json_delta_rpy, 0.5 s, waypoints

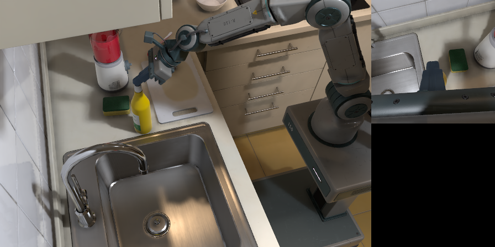R 668 -207 1140, 71 -14 -69, -18 -98 0, 0. Camera 752 599 1993, -17 -57 -80, -96 27 1

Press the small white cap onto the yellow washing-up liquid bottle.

{"arm": {"position": {"x": -2.1, "y": -0.3, "z": 10.7}, "rotation": {"roll": 0.0, "pitch": 0.8, "yaw": 0.0}, "grip": 0.36}}
